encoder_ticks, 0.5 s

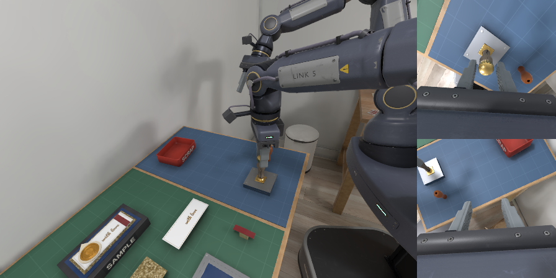R joints 31 13 21 93 8 52 -65, 515 -275 192, 40 42 -82, 72 -70 0, 50. L joints -13 46 27 82 -38 73 -123, 484 -5 97, 0 0 -100, 9 -100 0, 34. Torso joints 445. Base. Camera 549 423 456, 15 -82 -55, -99 -11 -11
2401,2197,2289,3109,2136,2645,1311,50,1898,2572,2357,2979,1621,2874,649,34,445,0,0,2048

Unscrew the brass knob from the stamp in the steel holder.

2401,2197,2289,3109,2136,2644,1311,50,1951,2595,2450,2979,1557,2909,201,13,445,0,0,2048
